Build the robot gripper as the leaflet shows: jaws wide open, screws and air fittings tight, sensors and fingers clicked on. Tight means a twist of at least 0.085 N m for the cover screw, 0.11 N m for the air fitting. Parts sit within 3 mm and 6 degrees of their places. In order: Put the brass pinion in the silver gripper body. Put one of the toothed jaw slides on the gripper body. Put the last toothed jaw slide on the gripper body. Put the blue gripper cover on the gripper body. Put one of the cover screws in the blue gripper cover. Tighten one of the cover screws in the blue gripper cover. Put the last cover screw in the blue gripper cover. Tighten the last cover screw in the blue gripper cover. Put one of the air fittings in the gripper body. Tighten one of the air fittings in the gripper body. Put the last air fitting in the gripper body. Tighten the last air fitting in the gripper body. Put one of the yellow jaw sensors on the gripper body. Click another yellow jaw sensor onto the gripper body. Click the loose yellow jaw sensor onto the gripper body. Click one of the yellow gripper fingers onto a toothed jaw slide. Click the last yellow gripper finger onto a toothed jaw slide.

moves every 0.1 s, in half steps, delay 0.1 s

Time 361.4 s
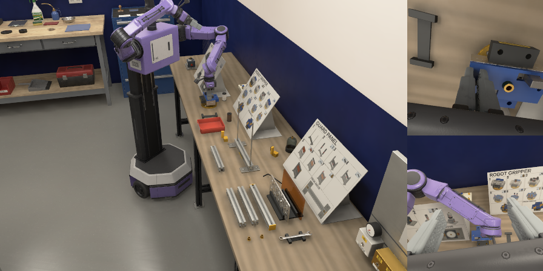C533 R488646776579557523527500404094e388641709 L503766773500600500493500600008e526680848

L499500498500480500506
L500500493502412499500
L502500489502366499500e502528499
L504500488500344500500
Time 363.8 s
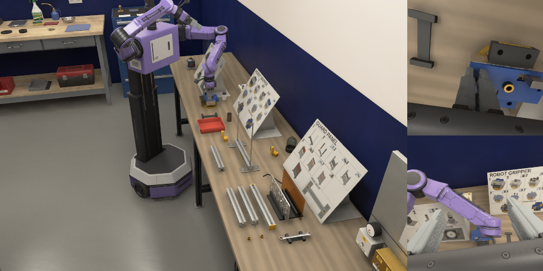C533 R488645776579557523527500404094e387641708 L503766773500600500483500598008e526680848

L500500500500480500506
L500500493502412499500
L502500489502366499500
L503500486500344500500
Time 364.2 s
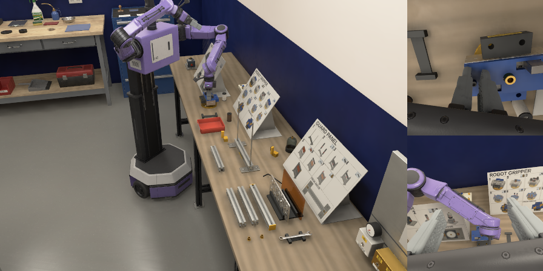C533 R488646776579557523527500404094e387641708 L503766774500600500504500600014e526679848

L507500488500336500500e501536504
L509498489500332500500
L512500492500332500500
L513500494500332500500
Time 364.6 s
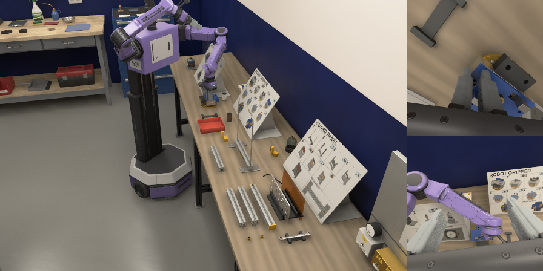C533 R488646776579557523527500404094e388641709 L504766772500600500428500570014e526684848

L513500498499332498500
L512500499499340498500
L510500501500382500500
L506500501500438500486
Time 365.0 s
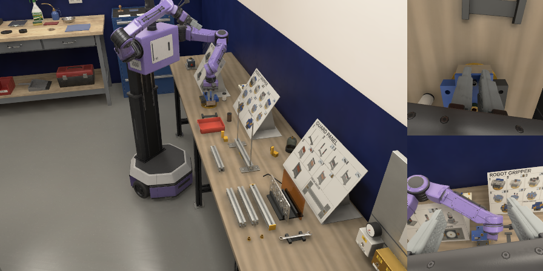C533 R488646776579557523527500404094e388642709 L506766771500600500401500488014e526688850

L498500501500518500500e499504498
L493500500500588500500
L488500501500634500500
L487500502500658500500
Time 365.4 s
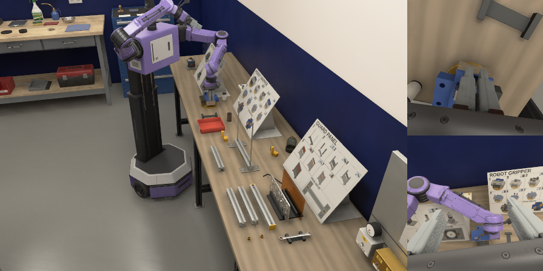C533 R488646776579557523527500404094e388641709 L506766771500600500403500477008e526689850

L487500506500664500500
L488500508500666500500
L491500511500668500500e501470497
L492500513500668500500e498472497
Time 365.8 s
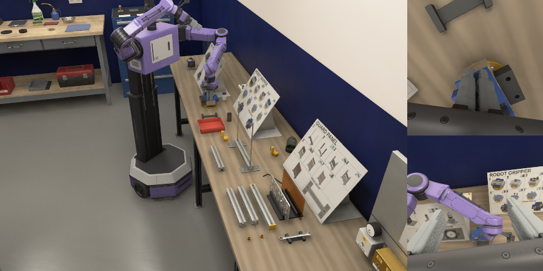C533 R488646776579557523527500404094e388641709 L504766772500600500418500558008e526684848

L496500515500668500500e499470498
L497500514500660500500e499470498
L501500512500618500500e499482498
L500500507502570499500
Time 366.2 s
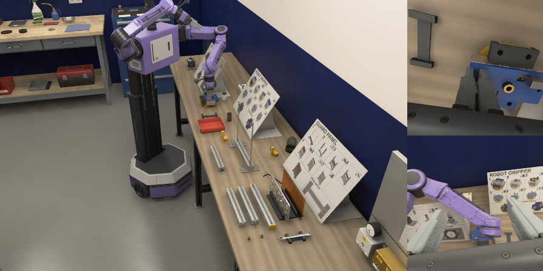C533 R488646776579557523527500404094e388642709 L503766773500600500493500600008e526680848

hold
hold
hold
hold
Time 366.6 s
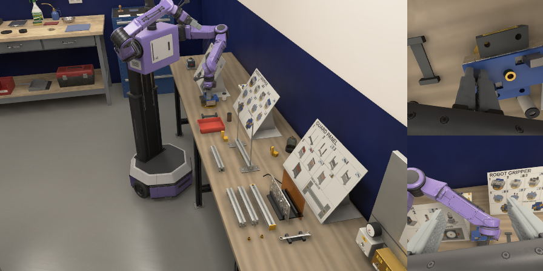C533 R488646776579557523527500404094e388641709 L503766774500600500523500597008e526678848

L499500496500450500510
L500500493500400500506
L501500487500358500500
L506500487500342500500
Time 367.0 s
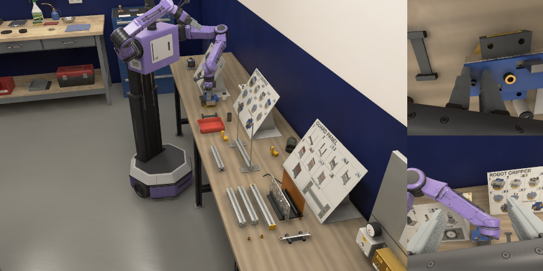C533 R488646776579557523527500404094e387641709 L503766774500600500505500600015e526679848

L507500488500336500500
L509500489500334500500e501538509
L512500492500332500500
L513500494500332500500
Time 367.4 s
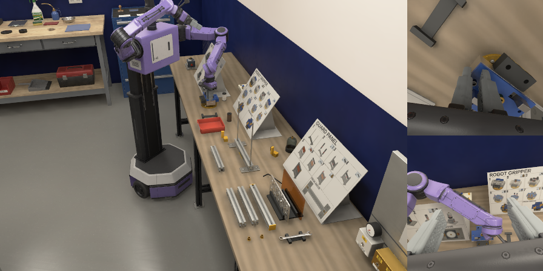C533 R488646776579557523527500404094e387641709 L504766772500600500428500570014e526683848

L513500498499332498500
L512500499499340498500
L508500502500380500500
L504500499500438500486
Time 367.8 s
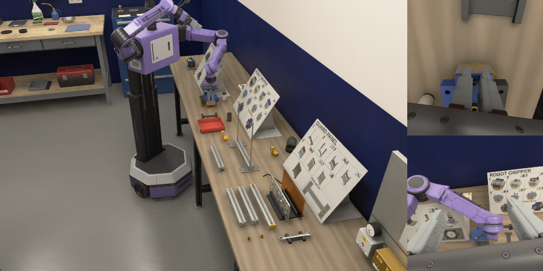C533 R488646776579557523527500404094e388641709 L506766771500600500401500488014e526689850

L500500500500518500500
L493500497500588500500
L489500498500634500500
L487500502500656500500e499474488
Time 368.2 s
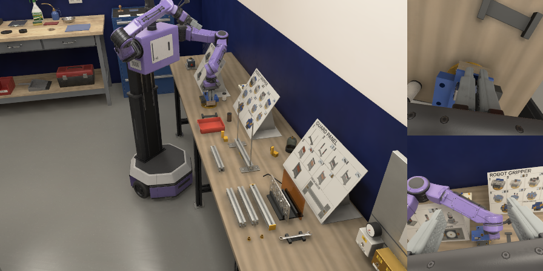C533 R488646776579557523527500404094e388641709 L506766771500600500403500477008e526689850

L486500504500664500500
L487500506500668500500
L489500509500668500500
L491500511500668500500
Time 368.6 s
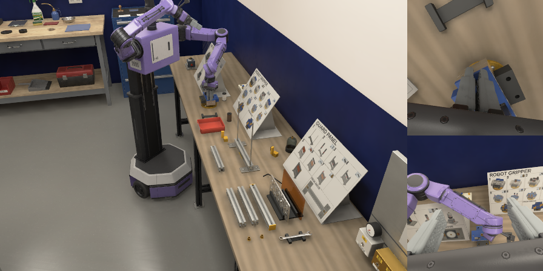C533 R488646776579557523527500404094e388641709 L504766772500600500418500557008e526684848

L494500513501668502500
L497500514501660502500e501472504
L498500511501618502500e501482504
L499500506500562500510e501492504
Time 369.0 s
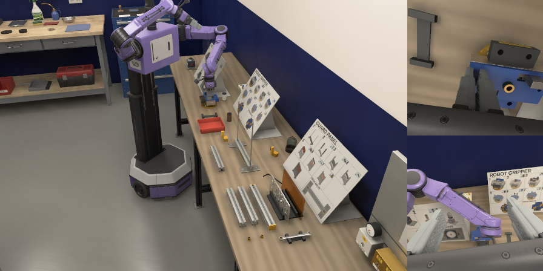C533 R488646776579557523527500404094e388641709 L503766773500600500493500600008e526679848

L499500498500480500506
L500498493500412500500
L502498489500366500500
Re500498500 L504500488500344500500e500532500
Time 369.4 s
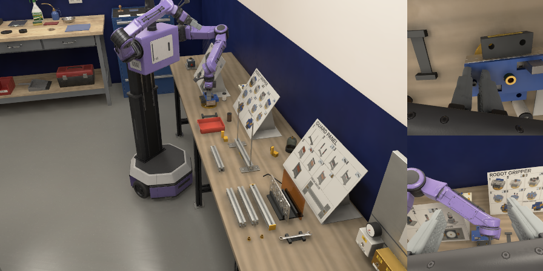C533 R488646776579557523527500404094e388642709 L503766774500600500512500599014e526679848

L507500488500336500500e501536504
L509500489500332500500
L512500492500332500500
L513502494500332500500
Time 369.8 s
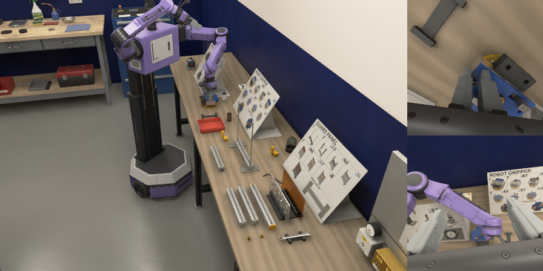C533 R488645776579557523527500404094e387641709 L504766772500600500436500577014e526684848

L513502498500332500500
L513500498500340500500
L510500501500382500500
L506500501500438500486
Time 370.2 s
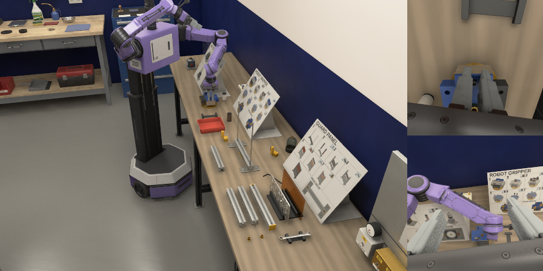C533 R488646776579557523527500404094e387641708 L506766771500600500401500488014e526688850

L498500501500520500500e500504500
L493500500499588498500
L488500501499634498500
L487500502500656500500
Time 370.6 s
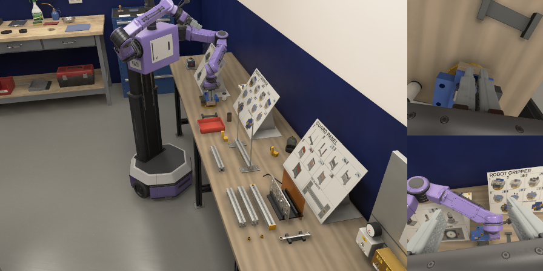C533 R488646776579557523527500404094e387641708 L506766771499600500405499470008e526689850

L487500506500664500500
L488500508500666500500
L491500511500668500500
L492500513502668499500e499470496
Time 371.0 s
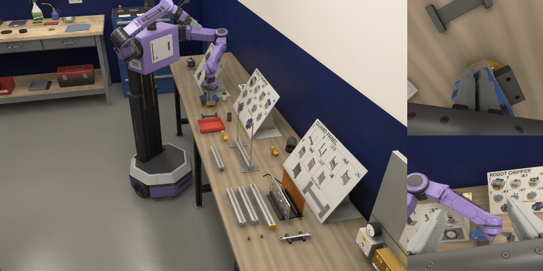C533 R488646776579557523527500404094e387641709 L504766771500600500412500548008e526684848

L496500515502668499500e500474500
L497500514502660499500
L501500512501618502500
L502500506501562502510
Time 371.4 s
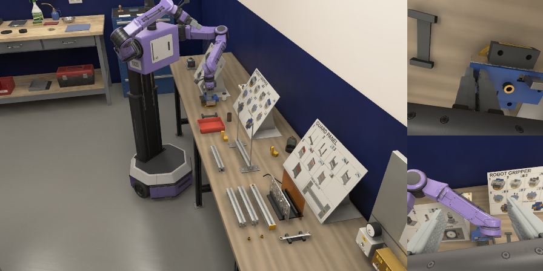C533 R488645776579557523527500404094e387641708 L503766773500600500493500600008e526680848

L502500499500480500506
L500500493502412499500
L501500487502366499500
L503500486500344500500
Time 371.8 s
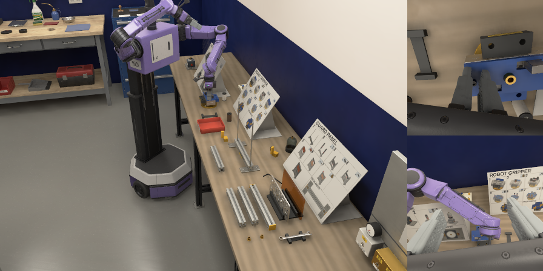C533 R488646776579557523527500404094e387641708 L503766774500600500504500600014e526679848

L507500488500336500500
L508498490500332500500e501536509
L512500492500332500500
L511500495500332500500
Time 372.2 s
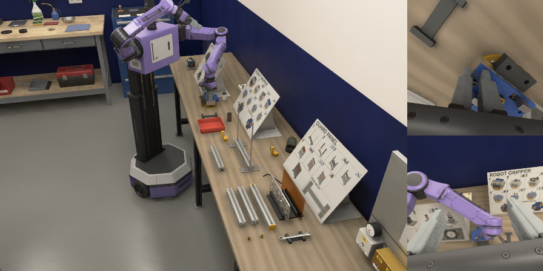C533 R488646776579557523527500404094e387641708 L504766772500600500428500570014e526683848

L513500498499332498500
L513500498499340498500
L510500501500382500500
L506500501500438500486
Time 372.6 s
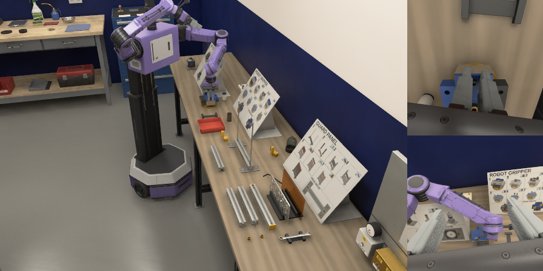C533 R488646776579557523527500404094e387641709 L506766771500600500401500488014e526688850

L498500501500520500500
L493500500500588500500
L488500501500634500500e499480488
L487500502500656500500
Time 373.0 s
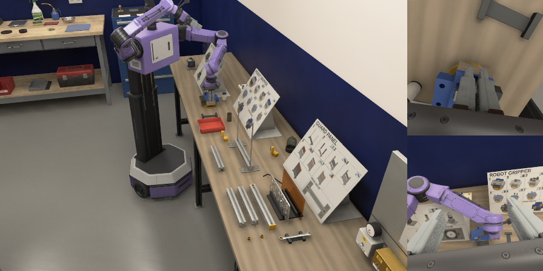C533 R488646776579557523527500404094e387641709 L506766771500600500403499477008e526689850

L486500504500664500500
L488500508500666500500
L491500511500668500500
L492500513500668500500
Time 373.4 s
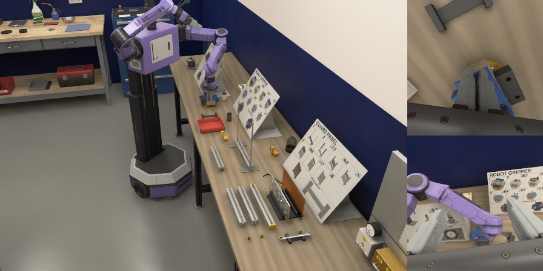C533 R488646776579557523527500404094e387641709 L504766772500600500418500558008e526684848

L494500513500668500500
L497500514500660500500e499474498
L499500510500618500500e499486498
L500500507502570499500
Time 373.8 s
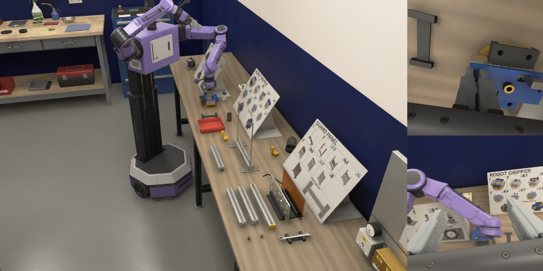C533 R488646776579557523527500404094e387641709 L503766773500600500493500600008e526679848

hold
hold
hold
hold
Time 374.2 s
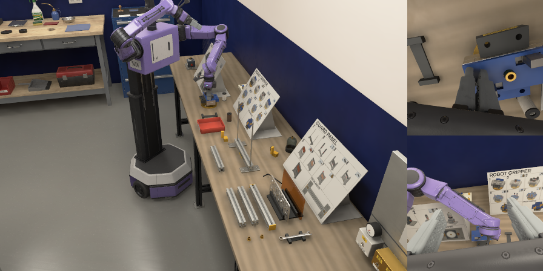C533 R488646776579557523527500404094e388641709 L503766774500600500523500597008e526678848

L499500496500450500510
L500500493500400500506
L501500487500358500500
L504500488500342500500
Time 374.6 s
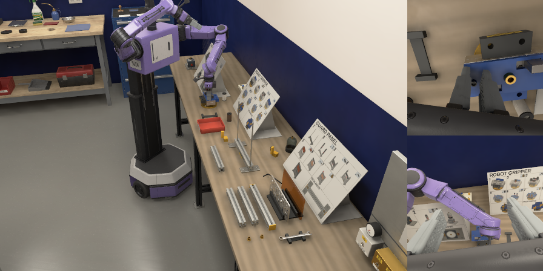C533 R488646776579557523527500404094e387641709 L503766774500600500513500599017e526679848

L507500488500336500500
L509500489499334498500e501538509
L512500492500332500500e500540507
L513500494499332498500
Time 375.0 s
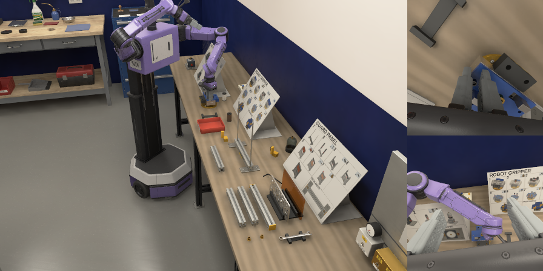C533 R488646776579557523527500404094e387641709 L504766772500600501428499570014e526683848

L513500498499332498500
L513500498499340498500
L510500501500382500500
L504500499500438500486
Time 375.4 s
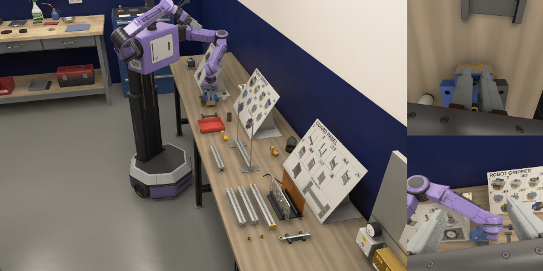C533 R488646776579557523527500404094e387641709 L506766771500600500401500488014e526689850

L498500501500518500500
L492500498500586500500
L488500501500634500500
L487500502500656500500e499474488
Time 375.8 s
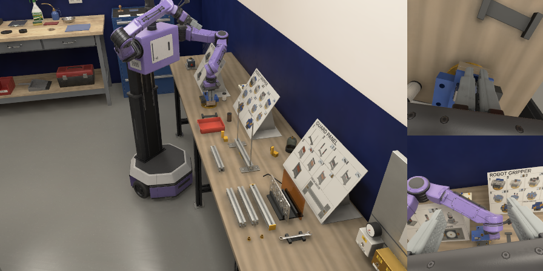C533 R488646776579557523527500404094e387641709 L506766771500600500403500477008e526689850

L486500504500666500500
L488500508500668500500
L489500509500668500500
L492500513500668500500
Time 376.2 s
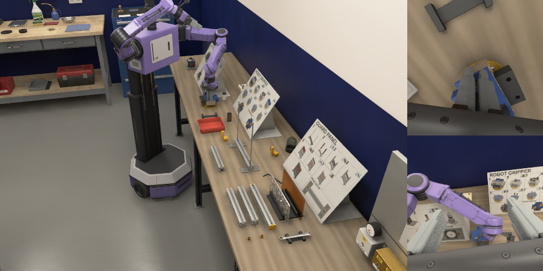C533 R488646776579557523527500404094e387641709 L504766772500600500418500558008e526684848

L494500513500668500500
L497500514500660500500e499476498
L499500510502618499500
L500500507502562499510
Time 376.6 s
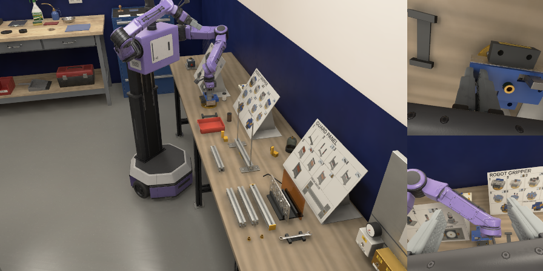C533 R488646776579557523527500404094e387641709 L503766773500600500493500600008e526679848

L500500500500480500506
L500500493500412500500
L502500489500366500500
L506500487500344500500
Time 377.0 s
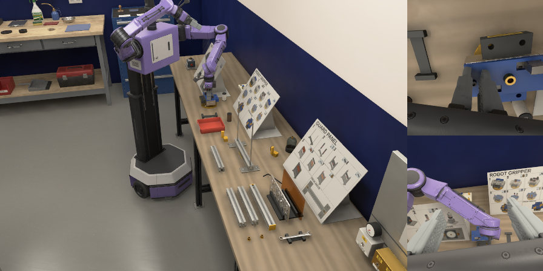C533 R488646776579557523527500404094e387641709 L503766774500600500512500599014e526679848

L507500488500336500500
L509500489500332500500e499538503
L511500491500332500500
L513500494500332500500
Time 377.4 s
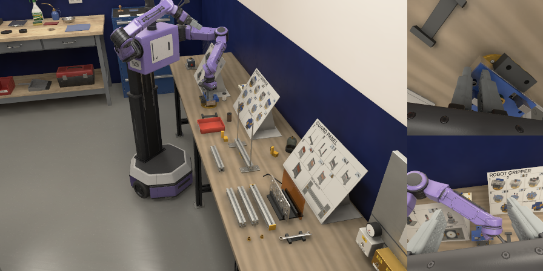C533 R488646776579557523527500404094e387641709 L504766772500600500428500570014e526683848

L512500497500332500500
L513500501500340500500
L510500501500382500500
L506500501499438498486
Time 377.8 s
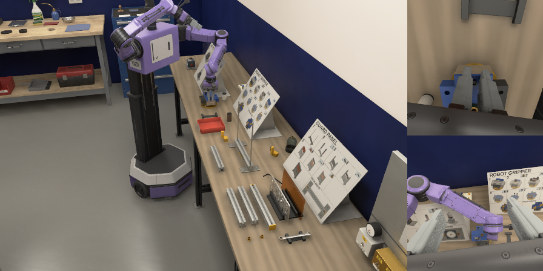C533 R488646776579557523527500404094e387641709 L506766771499600500401499488014e526688849

L497500499499518498500
L493500500499588498500
L488500501500634500500e499480488
L487500502500658500500
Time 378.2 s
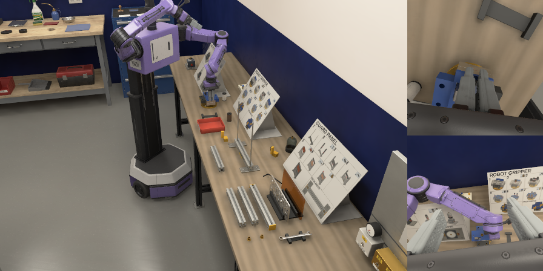C533 R488646776579557523527500404094e387641709 L506766771500600500405500470008e526689850

L486500504500664500500
L488500508500666500500
L489500509500668500500
L492500513502668499500
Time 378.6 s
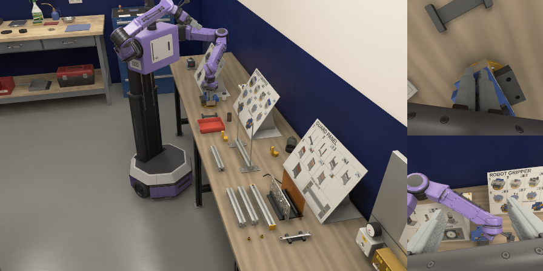C533 R488646776579557523527500404094e387641709 L504766772500600500418500558008e526684848

L494500513502668499500e500468500
L497500514500660500500e499476498
L499500510500618500500
L500500507500562500510
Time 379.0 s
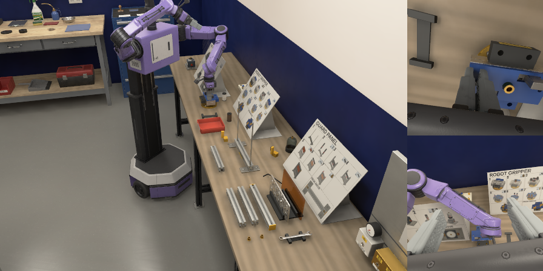C533 R488646776579557523527500404094e387641709 L503766773500600500483500598008e526679848

L500500500500480500506
L500500493502412499500
L502500489500366500500
L504500485500344500500
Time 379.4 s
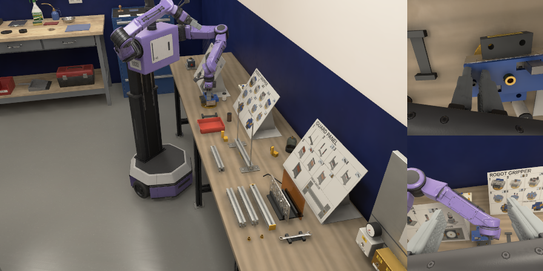C533 R488646776579557523527500404094e387641709 L503766774500600500504500600014e526679848

L506500487500336500500e501536504
L509500489500332500500
L512500492500332500500
L514502496500332500500
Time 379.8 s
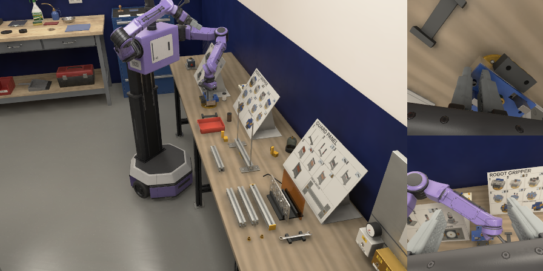C533 R488646776579557523527500404094e387641709 L504766772500600500428500570014e526683848

L513500498500332500500
L512500499500340500500
L510500501500382500500
L506500501499438498486
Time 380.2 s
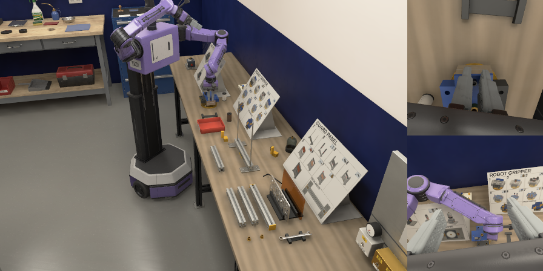C533 R488646776579557523527500404094e387641709 L506766771499600500400499499014e526688849

L498500501500518500500
L492500498500588500500e500488493
L488500501500636500500
L487500502500658500500
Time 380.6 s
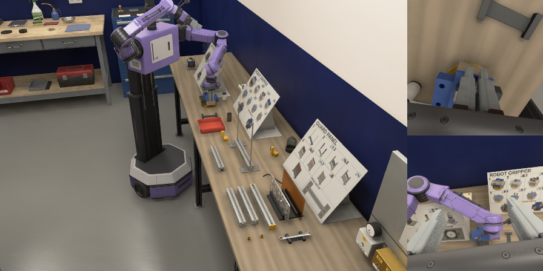C533 R488646776579557523527500404094e387641709 L506766771499600500403499477008e526689850

L487500506500664500500
L488500508500666500500
L491500511500666500500
L492500513500668500500
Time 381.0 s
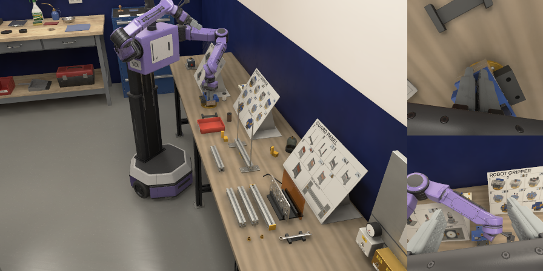C533 R488646776579557523527500404094e388641709 L504766772500600500418500558008e526684848

L496500515500668500500e500470500
L497500514500660500500e499478498
L501500512500618500500
L500500507502570499500
